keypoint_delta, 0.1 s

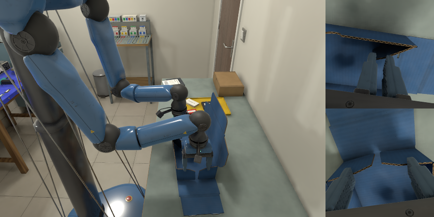R 112 661 577, 0 100 0, -100 0 -3, 83. L 54 656 768, 0 100 -1, -2 1 100, 14. Base. Camera 745, -2 55 83, 100 3 0

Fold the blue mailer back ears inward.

R501513500500501501491498500 L515489545499499500500499500 B500500500
